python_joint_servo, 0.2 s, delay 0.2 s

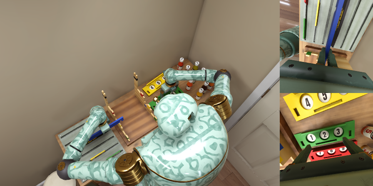R joints 50 54 -67 109 92 -101 82, 402 -275 852, -1 0 -100, 0 -100 0, 104. L joints 60 51 -68 120 106 -116 12, 390 223 930, 0 0 -100, 100 0 0, 8. Torso joints 368. Base. Camera -114 298 2168, 41 -27 -87, -56 -83 -1
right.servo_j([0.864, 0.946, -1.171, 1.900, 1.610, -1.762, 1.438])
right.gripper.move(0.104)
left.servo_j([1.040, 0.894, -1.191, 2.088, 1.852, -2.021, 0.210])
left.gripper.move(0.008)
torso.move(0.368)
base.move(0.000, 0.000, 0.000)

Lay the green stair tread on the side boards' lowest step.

right.servo_j([0.820, 0.890, -1.178, 1.813, 1.519, -1.691, 1.382])
left.servo_j([1.135, 0.588, -1.285, 1.959, 1.878, -2.108, 0.432])
left.gripper.move(0.000)
